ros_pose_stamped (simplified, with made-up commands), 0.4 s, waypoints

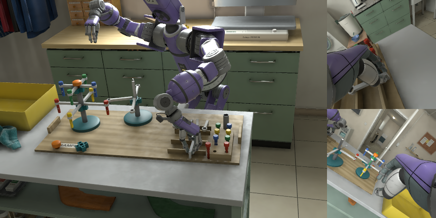R 348 -351 304, 31 21 -93, 76 53 37, 22, tips 15 29 124, 24 66 126, 6 65 126, -10 40 66. L 535 478 49, 12 7 -99, 54 -84 1, 6, tips 15 -37 124, 24 -58 126, 6 -59 125, -10 -40 63. Base. Camera 1455 1339 934, -60 -64 -48, -70 71 -9
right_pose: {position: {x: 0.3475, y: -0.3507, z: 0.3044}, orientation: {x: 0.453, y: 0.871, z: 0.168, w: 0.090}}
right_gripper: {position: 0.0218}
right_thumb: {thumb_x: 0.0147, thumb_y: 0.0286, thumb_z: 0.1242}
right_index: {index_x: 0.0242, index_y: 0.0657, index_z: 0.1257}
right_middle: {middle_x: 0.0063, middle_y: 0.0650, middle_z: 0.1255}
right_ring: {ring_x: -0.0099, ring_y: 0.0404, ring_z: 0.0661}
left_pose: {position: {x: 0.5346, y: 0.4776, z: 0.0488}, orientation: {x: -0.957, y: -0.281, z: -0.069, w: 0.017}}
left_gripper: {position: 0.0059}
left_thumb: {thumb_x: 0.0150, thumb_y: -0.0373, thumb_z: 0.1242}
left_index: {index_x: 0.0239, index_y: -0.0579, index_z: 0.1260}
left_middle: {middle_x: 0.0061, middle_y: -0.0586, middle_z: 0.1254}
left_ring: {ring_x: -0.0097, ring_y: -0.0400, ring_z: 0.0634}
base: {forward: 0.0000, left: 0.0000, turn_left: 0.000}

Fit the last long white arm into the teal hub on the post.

right_pose: {position: {x: 0.3469, y: -0.3507, z: 0.3047}, orientation: {x: 0.454, y: 0.871, z: 0.167, w: 0.088}}
right_gripper: {position: 0.0220}
right_thumb: {thumb_x: 0.0148, thumb_y: 0.0287, thumb_z: 0.1242}
right_index: {index_x: 0.0242, index_y: 0.0658, index_z: 0.1257}
right_middle: {middle_x: 0.0067, middle_y: 0.0654, middle_z: 0.1255}
right_ring: {ring_x: -0.0098, ring_y: 0.0402, ring_z: 0.0653}
left_pose: {position: {x: 0.5346, y: 0.4776, z: 0.0638}, orientation: {x: -0.957, y: -0.281, z: -0.069, w: 0.017}}
left_gripper: {position: 0.0000}
left_thumb: {thumb_x: 0.0177, thumb_y: -0.0573, thumb_z: 0.1170}
left_index: {index_x: 0.0222, index_y: -0.0481, index_z: 0.1227}
left_middle: {middle_x: 0.0055, middle_y: -0.0485, middle_z: 0.1212}
left_ring: {ring_x: -0.0097, ring_y: -0.0401, ring_z: 0.0587}
base: {forward: -0.0001, left: -0.0002, turn_left: 0.000}
